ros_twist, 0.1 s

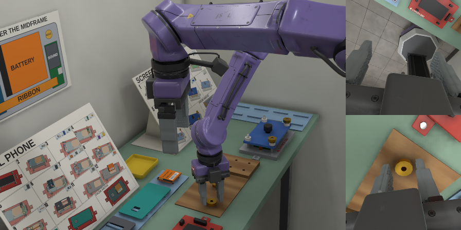R 506 -23 30, 0 1 -100, 90 44 0, 38. L 518 277 394, 0 0 -100, 0 -100 0, 94. Base. Camera 328 1031 803, 22 -88 -43, -97 -21 -7

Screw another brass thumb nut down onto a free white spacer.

right_twist: {linear: {x: 0.001, y: -0.001, z: -0.014}, angular: {x: 0.00, y: 0.00, z: 0.00}}
right_gripper: {position: 0.038}
left_twist: {linear: {x: 0.000, y: 0.000, z: 0.000}, angular: {x: 0.00, y: 0.00, z: 0.00}}
left_gripper: {position: 0.094}
cmd_vel: {linear: {x: 0.000, y: 0.000}, angular: {z: 0.00}}
